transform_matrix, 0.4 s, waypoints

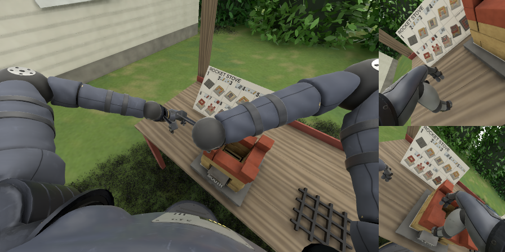R 378 -30 1039, -1 0 -100, 88 -47 -1, 63, tips 15 8 125, 24 85 126, 7 86 126, -10 41 64, -21 39 58. L 502 159 924, 0 0 -100, -86 51 1, 61, tips 15 -8 124, 23 -85 125, 6 -85 126, -10 -40 66, -22 -39 59. Base. Camera 123 16 1465, 59 12 -80, 21 -98 0
right matrix: 0.470 0.883 -0.010 0.378 0.883 -0.470 -0.005 -0.030 -0.009 -0.007 -1.000 1.039; gripper: 0.063; thumb: 0.015 0.008 0.125; index: 0.024 0.085 0.126; middle: 0.007 0.086 0.126; ring: -0.010 0.041 0.064; little: -0.021 0.039 0.058
left matrix: -0.506 -0.863 -0.004 0.502 -0.863 0.506 0.004 0.159 -0.002 0.005 -1.000 0.924; gripper: 0.061; thumb: 0.015 -0.008 0.124; index: 0.023 -0.085 0.125; middle: 0.006 -0.085 0.126; ring: -0.010 -0.040 0.066; little: -0.022 -0.039 0.059
base: 0.000 0.000 0.000

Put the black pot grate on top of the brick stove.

right matrix: 0.373 0.928 -0.008 0.417 0.928 -0.373 -0.007 -0.079 -0.010 -0.005 -1.000 1.078; gripper: 0.076; thumb: 0.015 0.001 0.125; index: 0.024 0.092 0.126; middle: 0.006 0.093 0.126; ring: -0.010 0.041 0.066; little: -0.021 0.039 0.059
left matrix: -0.506 -0.863 -0.004 0.502 -0.863 0.506 0.005 0.159 -0.002 0.005 -1.000 0.924; gripper: 0.062; little: -0.021 -0.039 0.059
